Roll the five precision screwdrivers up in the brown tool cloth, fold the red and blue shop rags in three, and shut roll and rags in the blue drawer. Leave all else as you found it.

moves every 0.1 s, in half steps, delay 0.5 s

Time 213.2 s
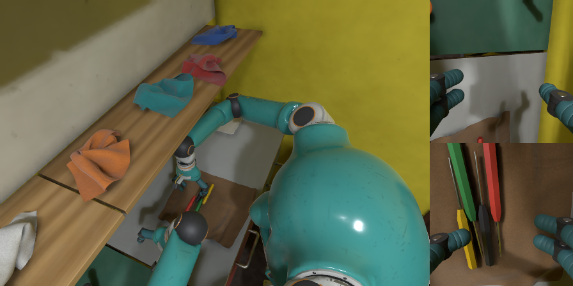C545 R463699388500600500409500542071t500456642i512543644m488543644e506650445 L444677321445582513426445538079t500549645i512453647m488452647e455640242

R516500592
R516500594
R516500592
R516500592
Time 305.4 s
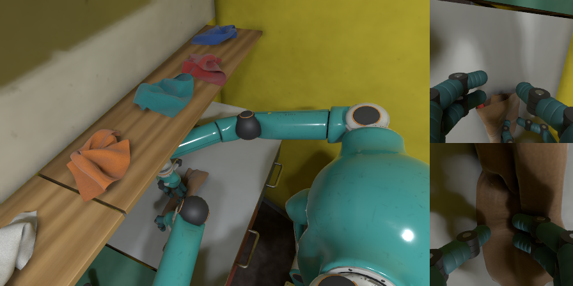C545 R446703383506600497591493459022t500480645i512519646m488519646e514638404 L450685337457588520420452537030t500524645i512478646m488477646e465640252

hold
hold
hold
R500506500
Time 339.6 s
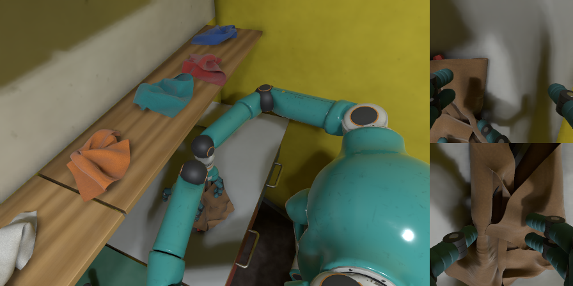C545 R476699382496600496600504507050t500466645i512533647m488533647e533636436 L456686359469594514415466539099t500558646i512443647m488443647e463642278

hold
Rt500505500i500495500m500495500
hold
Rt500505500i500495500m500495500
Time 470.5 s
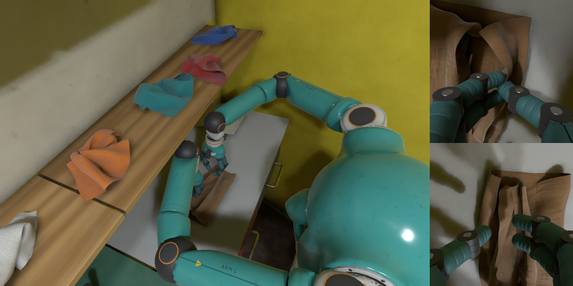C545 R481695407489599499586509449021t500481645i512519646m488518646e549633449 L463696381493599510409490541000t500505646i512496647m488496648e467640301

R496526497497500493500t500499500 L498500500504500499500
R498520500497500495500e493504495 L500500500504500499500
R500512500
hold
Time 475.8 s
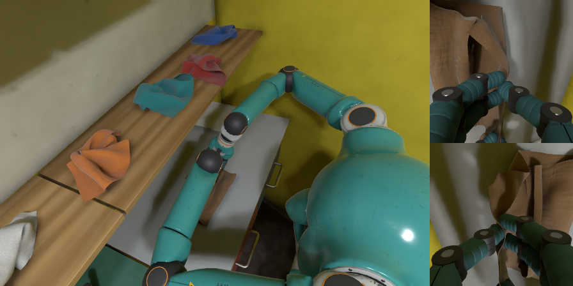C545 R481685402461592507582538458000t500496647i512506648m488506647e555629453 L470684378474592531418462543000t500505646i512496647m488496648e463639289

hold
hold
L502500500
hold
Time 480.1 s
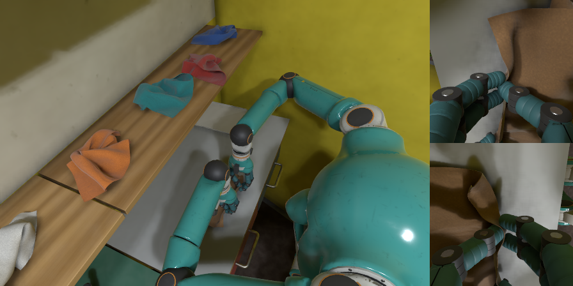C545 R507701390498599489589496454000t500496647i512506648m488506647e557636453 L495701366510599510411504546000t500505646i512496647m488496648e466650290

hold
R500502500500500500500
hold
hold
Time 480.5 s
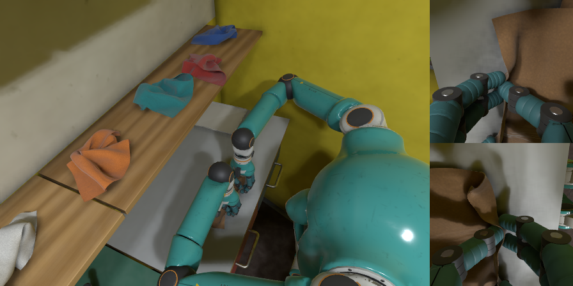C545 R508704390498600491589497454000t500496647i512506648m488506647e556637453 L496704366508599508411503546000t500505646i512496647m488496648e467651291

R504500499m500493497 L504500499
R507500497500500498500t500504497i500497498m500497498 L507500497500500498500t500497497i500502498m500503497
R509500497498500498500t500493499i500506499m500506499 L507498495t500507499i500493500m500493499
R507498497498500498500t500486499i500512499m500511499 L507498497498500498500t500513499i500487500m500487499
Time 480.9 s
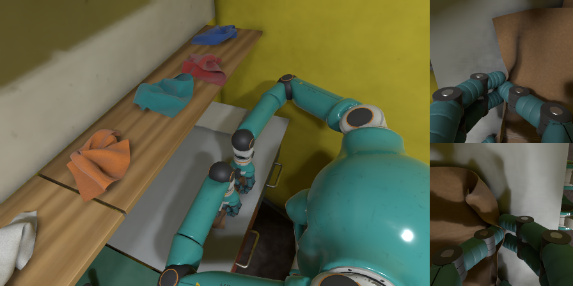C545 R508704390499600492589497454000t500496647i512505648m488506647e556637453 L496704366507599507411503546000t500505646i512496647m488496648e467652291

R507498497t500486500i500513500m500512500 L509498497t500514500i500486500m500486500
R507498497t500491500i500508500m500508500 L509500497498500498500t500509500i500491500m500491500
R507500497498500498500 L507500495
R507498497m500501500 L507498497498500498500i500499500
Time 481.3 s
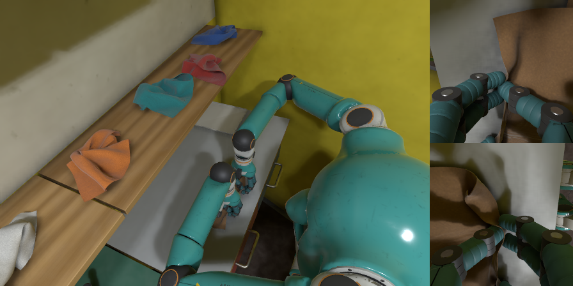C545 R509704389500600492589496454000t500495646i512506647m488506647e556638453 L497704365508599507411504546000t500505646i512496647m488496647e467652291

L504498499
hold
Lt500499500
hold
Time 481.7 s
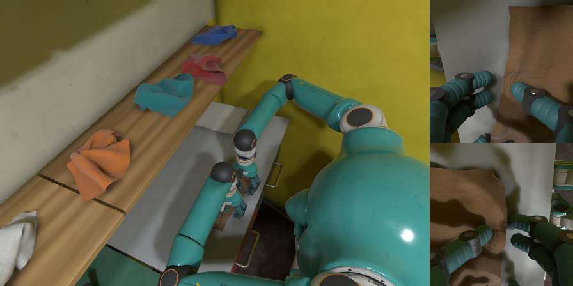C545 R511704389500600491589495454019t500481646i512518647m488518646e556637453 L499704365509599506411505546020t500519645i512482647m488483647e467652291

hold
R500494500500498500500 L498494500
R498484500 L498484500500498502500
R498476500502496502500 L498474498499496504500
R496470501501494504500 L498470500499494504500
R494470501501494504500 L494470501501494504500
R491472503502496502500 L492472501501496504500
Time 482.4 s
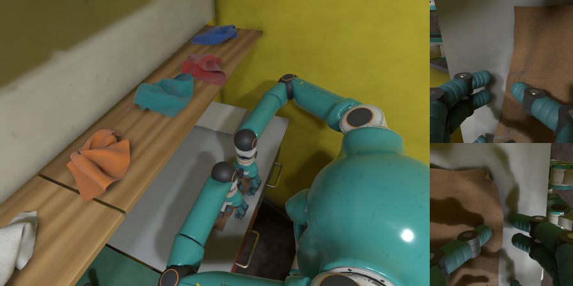C545 R512704388501600490589494454020t500481646i512518647m488518646e556637453 L499704364510599506411506546020t500519645i512482647m488482647e467652291

L494482501
R498494502
hold
hold
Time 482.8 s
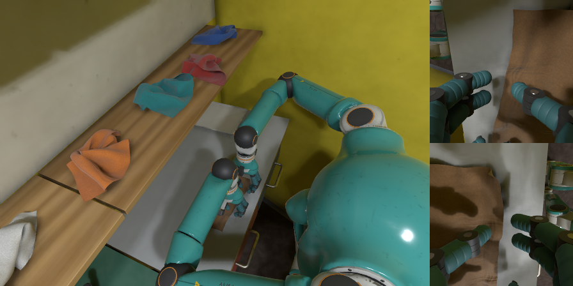C545 R511699388500600491590496457020t500481646i512518647m488518646e556635453 L499699364508600506410505543020t500519645i512482647m488482647e467649292

R489494504504500503500t500496500i500504500m500504500 L489494502499500504500t500505500i500496500m500496500
R478488509505500505500t500488500i500513500m500512500 L477488506499500506500t500513500i500487500m500487500
R472484510503500505500t500480500i500520500m500520500 L470484507499500506500t500520500i500480500m500480500
R472484510503500505500t500475500i500525500m500525500 L472484508501500506500t500525500i500475500m500475500
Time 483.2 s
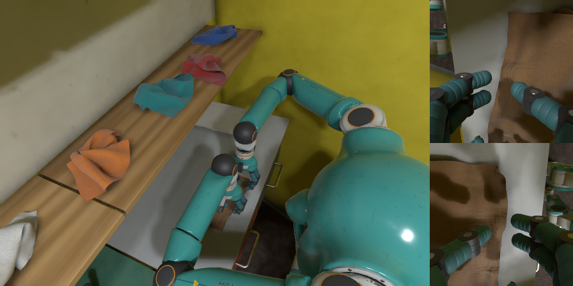C545 R510695389499600492591497458020t500481646i512518647m488518646e556633453 L498695364506600506409503542020t500519645i512482647m488482647e466647292

R474484510505500505500i500519500m500519500 L472482508501500506500i500481500m500481500
R474486512 L472484508501500506500
R474488512504500503500 L470488507
R472492512503500505500 L470492509501500504500
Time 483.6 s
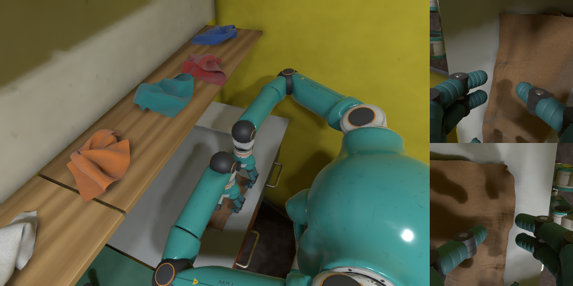C545 R507693390497600494591500458035t500473646i512525647m488525647e555632453 L494693365503600506409500542036t500527645i512474647m488474647e466646293

R470496511503500505500 L470498511501498504500
R470500513 L470502511499498504500
R470502513502500502500 L470502511499500504500
R472504512504500503500 L470502511
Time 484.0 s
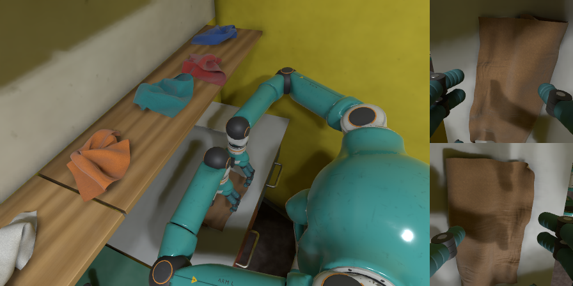C545 R501690392494600496591503458078t500452646i512547647m488547647e553630452 L488690367499600506409496542078t500548645i512453647m488453647e465642293

R478502509 L476502508
R485502506 L485500506500500502500
R491500503 L491500503
R498500502
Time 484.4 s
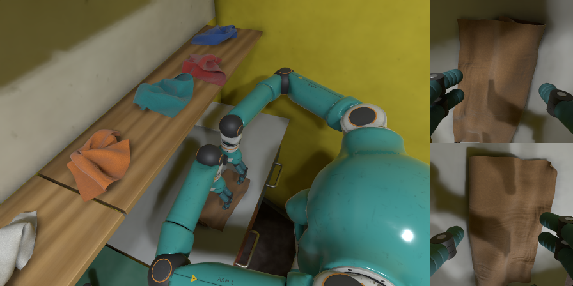C545 R495689395492600498591506458079t500452646i512547647m488547647e551630451 L482690369496600506409494541079t500549645i512452647m488452647e465641294

hold
hold
R500506500500502500500 L500506500500502500500
R502514500500504498500 L500514500498504498500
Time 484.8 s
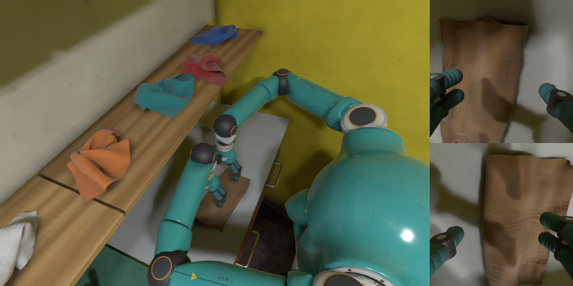C545 R490690397491600500591508458079t500452646i512547647m488547647e549630450 L477690371495600507409493542079t500549645i512452647m488452647e465640294

R502522498499506496500 L498522500497506495500
R502526498499508494500 L498526500497506495500
R504528499499510494500 L498528502497506495500
R504528501499510494500 L498530502496508497500
R502528500499508496500 L500530500496506497500
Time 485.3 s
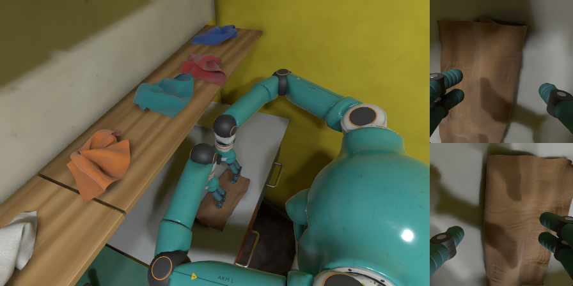C545 R490691397491600500590508458079t500452646i512547647m488547647e549630450 L477691371495600506410493542079t500549645i512452647m488452647e465640294

R500530498499504496500 L500530500497504495500
R500530500499502496500 L498528500497502495500
R500526500497500495500 L498526500
R500522500 L500522500498500498500
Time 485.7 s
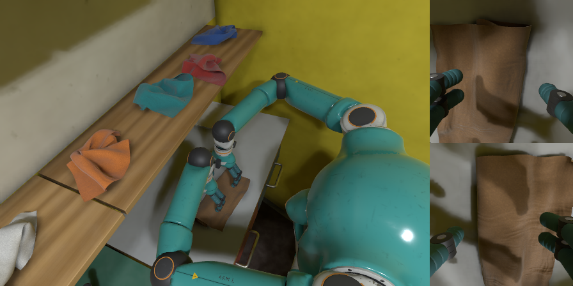C545 R491696397496600500588504452079t500452646i512547647m488547647e548633449 L476696371499600504412497547079t500549645i512452647m488452647e465642295

R500516500 L500516500
hold
hold
hold
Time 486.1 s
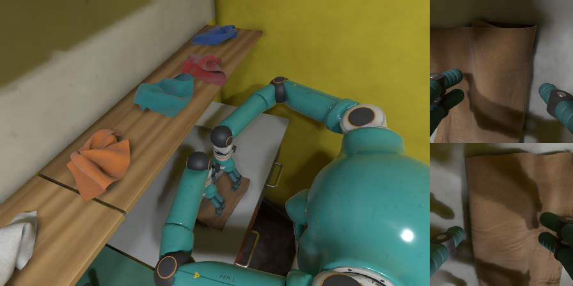C545 R491703397499600499586500449079t500452646i512547647m488547647e547637448 L476703371501600501413501549079t500549645i512452647m488452647e466645296

Rt500509500i500492500m500492500 Lt500490500i500508500m500508500
Rt500512500i500488500m500488500 Lt500487500i500511500m500512500
Rt500511500i500488500m500488500 Lt500488500i500511500m500512500
Rt500511500i500488500m500488500 Lt500489500i500512500m500512500
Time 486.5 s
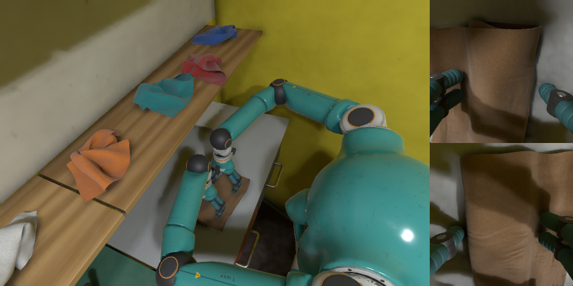C545 R492705397500600498586499450079t500452646i512547647m488547647e547639447 L476705371502600501413502549079t500549645i512452647m488452647e467647296

Rt500512500i500488500m500488500 Lt500489500i500512500m500512500
Rt500503499i500498499m500498499 Lt500498500i500502500m500502500
Rt500507498i500494499m500494499 Lt500494499i500504499m500505499
Rt500507498i500495499m500494499 Lt500493499i500505499m500506499
Lt500493499
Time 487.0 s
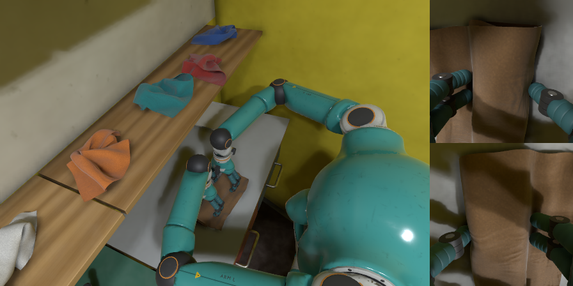C545 R492705397500600498586499450056t500463646i512536647m488536647e547638448 L476705371502600501413502549056t500536646i512463647m488464647e467647296

Lm500506499
Ri500497500 Lt500494499i500504499m500506499
Rt500503500m500496500 Li500504499m500506499
Ri500498500
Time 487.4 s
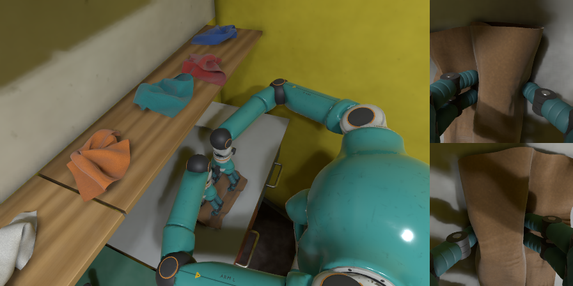C545 R492705397500600498586499450041t500471645i512529646m488529646e547638448 L476705371502600501413501549044t500530646i512470647m488469647e467647296

Lt500494499m500506499
hold
Rt500504499m500496499
Rt500503500
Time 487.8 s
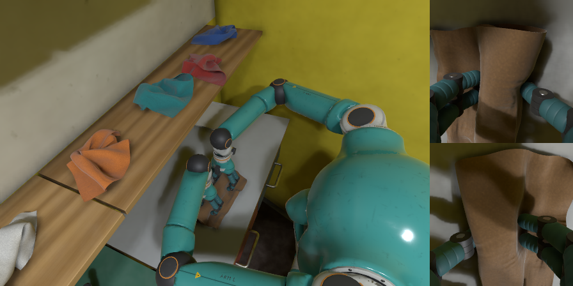C545 R492705397500600498586499450034t500474644i512524646m488526646e547638448 L476705371502600501413501549039t500528646i512473646m488470647e467647296

Rt500504500i500498500
Rt500504499
Rt500504499
Ri500499500
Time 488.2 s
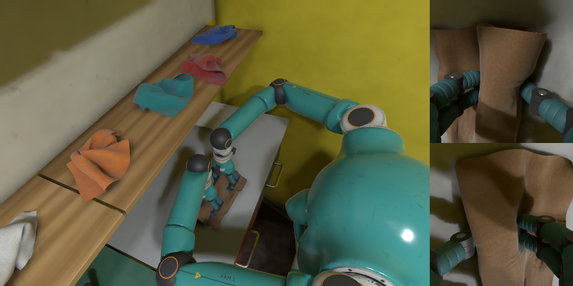C545 R492705397500600498586499450033t500474645i512524646m488526647e547638448 L476705371502600501413501549039t500528646i512473646m488471647e467647296

Rt500502500m500497500
Rt500501500i500499500m500498500
Ri500501500
hold
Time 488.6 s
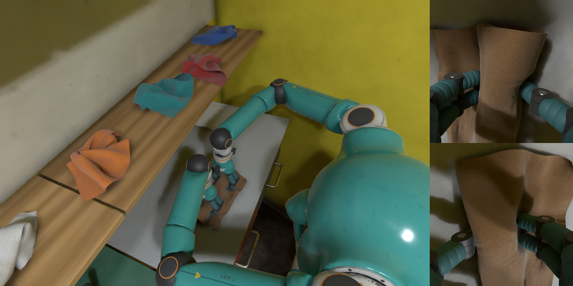C545 R492705397500600498586499450033t500475645i512523646m488525646e547638448 L476705371502600501413501549039t500528646i512474646m488471647e467647296

Rt500501500m500498500
hold
hold
Li500503500
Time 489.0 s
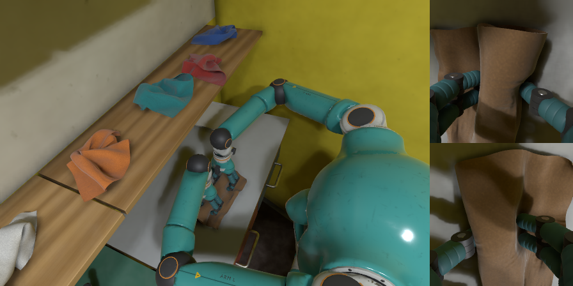C545 R492705397500600498586499450033t500474645i512523646m488526647e547638448 L476705371502600501413501549038t500527646i512474646m488471647e467647296

hold
Lm500507499
hold
hold
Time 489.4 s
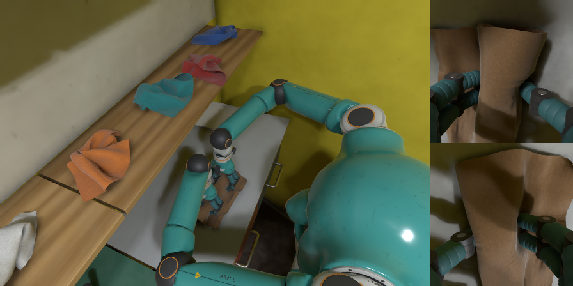C545 R492705397500600498586499450034t500474646i512524646m488526647e547638448 L476705371502600501413501549038t500527646i512474646m488471647e467647296

Rm500499500 Lt500494498
hold
hold
hold
hold
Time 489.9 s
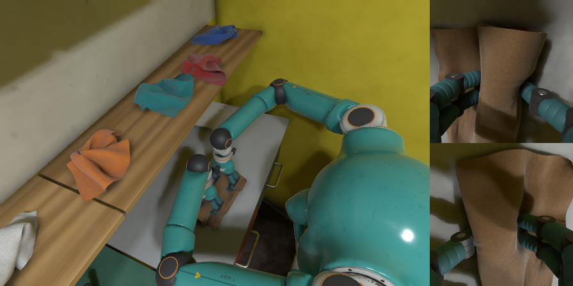C545 R492705397500600498586499450034t500474646i512524646m488526647e547638448 L476705371502600501413501549038t500527646i512474646m488471647e467647296

hold
hold
hold
hold
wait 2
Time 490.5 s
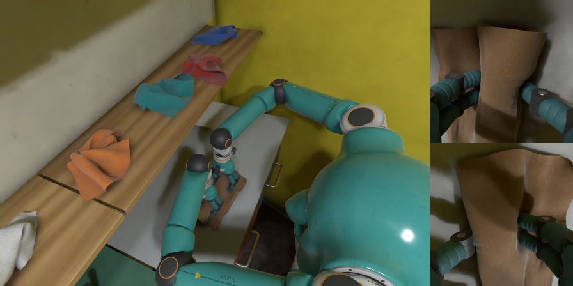C545 R492705397500600498586499450034t500474646i512524646m488526647e547638448 L476705371502600501413501549038t500527645i512474646m488471647e467647296

hold
hold
hold
hold
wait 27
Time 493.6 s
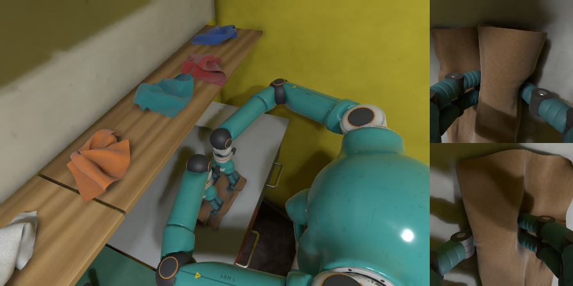C545 R492705397500600498586499450034t500474646i512524646m488526647e547638448 L476705371502600501413501549038t500527645i512474646m488471647e467647296

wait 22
Ri500499500m500498500
Rt500504499i500498500m500496499
hold
hold
hold
Rt500504499
Ri500498499
hold
hold
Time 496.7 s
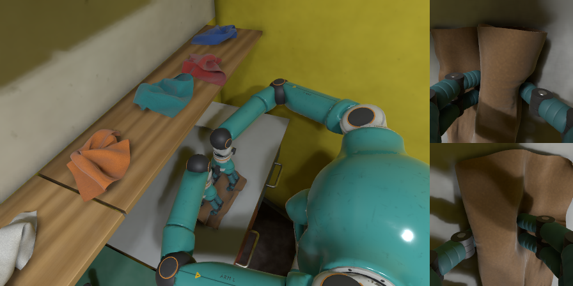C545 R492705397500600498586499450033t500474646i512523647m488525647e547638448 L476705370502600501413501549038t500527645i512474646m488471647e467647296

Ri500499500
hold
R500500500
R500496500 L500498502
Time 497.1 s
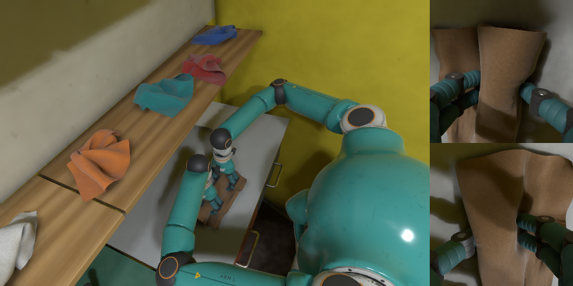C545 R492705397500600498586499450033t500474646i512523646m488525647e547638448 L476705370502600501413501549038t500527645i512474646m488471647e467647296

R500492500 L500494502
R498488500 L500488500
R500488500 L500488500502498500500
R500488500502500502500t500502500i500499500m500497500 L500488500i500502499m500505499
R500490500i500498500 L500490500500500502500t500498500
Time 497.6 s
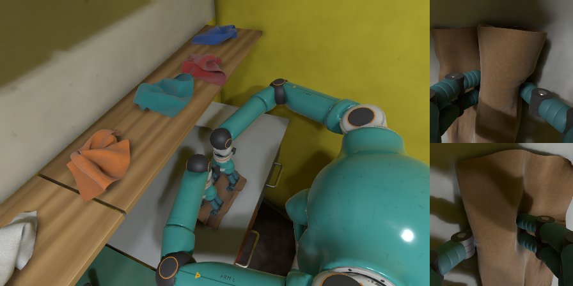C545 R492705397500600498586499450033t500474645i512523646m488525647e547638448 L476705370502600501413501549038t500527645i512474646m488471647e467647296

R500492500t500502500m500498500 L500490500500500502500t500500501i500501500m500501500
R500496500i500498500m500498500 Li500500501
Rt500502500 Lt500501501
R500500500i500498500m500498500
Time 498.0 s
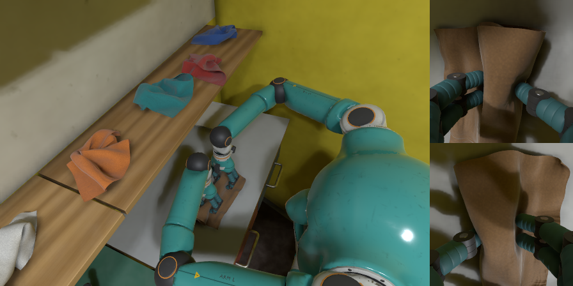C545 R492703397500600498586499450028t500477645i512522646m488523646e547637448 L476703371502600502413501549029t500522644i512476646m488476646e467646296

Rt500502500
Ri500498500m500498500 Lm500500501
Rt500502500
hold
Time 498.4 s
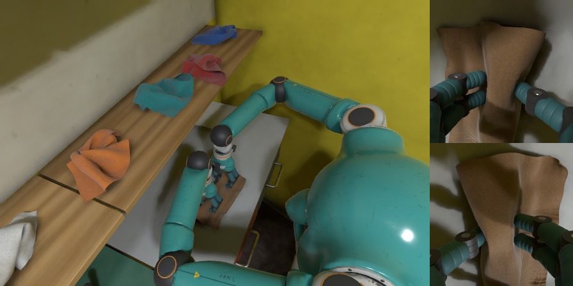C545 R491701397499600498586500450024t500479645i512520646m488520646e547636448 L476701371501600502413500549028t500522645i512477646m488478646e466645296

hold
hold
hold
Rt500499500
